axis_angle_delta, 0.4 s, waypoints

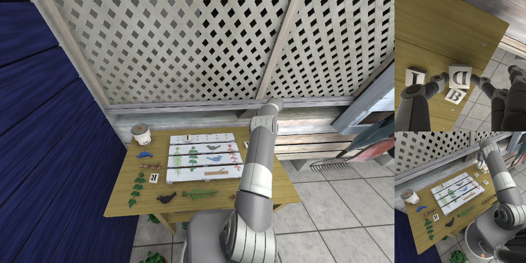R 706 -388 52, 0 0 -100, 32 -95 0, 45, tips 0 -36 175, 30 110 168, 0 32 177, -30 110 168. Base. Camera 21 152 810, 70 -4 -71, -6 -100 0

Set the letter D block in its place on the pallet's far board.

position: 0.0 0.1 0.8; rotation: 0.75 0.63 -0.20 0.1; gripper: 3.0; thumb: 0.0 0.9 -0.2; index: 0.0 -1.2 0.7; middle: 0.0 -1.4 -0.4; ring: 0.0 -1.2 0.7
